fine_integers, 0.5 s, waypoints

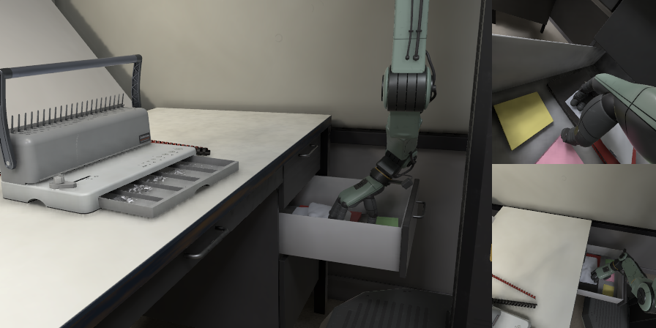R 210 -151 31, 2 1 -100, 91 41 2, 53, tips 19 20 149, 27 92 150, 5 93 150, -16 93 145. Camera -13 1172 619, 37 -89 -27, -92 -38 -3
21013,-15088,3134,17030,26204,270,5342,1935,1998,14865,2742,9245,14973,517,9256,14970,-1636,9307,14541

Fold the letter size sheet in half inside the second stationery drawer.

19980,-14947,2885,16512,26578,230,5338,1914,2048,14865,2745,9227,14971,513,9254,14985,-1638,9288,14538
